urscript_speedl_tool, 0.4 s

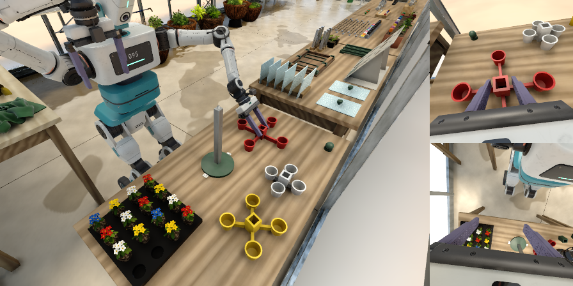R -363 345 685, 0 100 0, 64 0 77, 128. L 242 704 827, 56 71 -43, -61 0 -79, 58. Base. Camera 749, 0 69 72, 100 0 0

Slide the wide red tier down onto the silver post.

speedl(in_tool([0.000, 0.000, 0.000, 0.00, 0.00, 0.00]), a=5) # right
rq_move(0) # right
speedl(in_tool([0.000, 0.000, 0.000, 0.00, 0.00, 0.00]), a=5) # left
rq_move(218) # left
set_base([0.000, 0.000, 0.000])
